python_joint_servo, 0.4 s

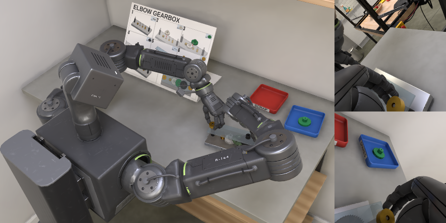R joints 120 50 -127 118 65 -78 109, 516 -256 921, -1 2 -100, 78 -62 -2, 24, tips 13 22 105, 20 58 105, 5 57 105, -8 34 55, -18 33 49. L joints 94 16 -96 87 115 -54 -37, 475 -88 921, 0 1 -100, 16 99 1, 23, tips 13 -21 105, 21 -57 106, 6 -57 105, -8 -33 55, -18 -33 50. Torso joints 642. Base. Camera -303 -671 1909, 51 52 -69, 66 -75 -8
right.servo_j([2.100, 0.871, -2.223, 2.055, 1.127, -1.363, 1.898])
right.gripper.move(0.024)
right.move_thumb(0.013, 0.022, 0.105)
right.move_index(0.020, 0.058, 0.105)
right.move_middle(0.005, 0.057, 0.105)
right.move_ring(-0.008, 0.034, 0.055)
right.move_little(-0.018, 0.033, 0.049)
left.servo_j([1.648, 0.283, -1.679, 1.514, 2.009, -0.944, -0.641])
left.gripper.move(0.023)
left.move_thumb(0.013, -0.021, 0.105)
left.move_index(0.021, -0.057, 0.106)
left.move_middle(0.006, -0.057, 0.105)
left.move_ring(-0.008, -0.033, 0.055)
left.move_little(-0.018, -0.033, 0.050)
torso.move(0.642)
base.move(0.000, 0.000, 0.000)

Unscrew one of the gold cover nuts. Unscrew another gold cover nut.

right.servo_j([2.150, 0.751, -2.301, 1.998, 1.243, -1.422, 2.108])
right.gripper.move(0.006)
right.move_thumb(0.013, 0.032, 0.102)
right.move_index(0.020, 0.054, 0.105)
right.move_middle(0.005, 0.052, 0.104)
right.move_little(-0.017, 0.033, 0.050)
left.servo_j([1.599, 0.234, -1.617, 1.399, 2.102, -1.100, -0.913])
left.gripper.move(0.005)
left.move_thumb(0.013, -0.034, 0.101)
left.move_index(0.019, -0.048, 0.104)
left.move_middle(0.005, -0.051, 0.104)
left.move_ring(-0.008, -0.033, 0.054)
left.move_little(-0.018, -0.033, 0.049)
base.move(0.000, 0.000, 0.001)
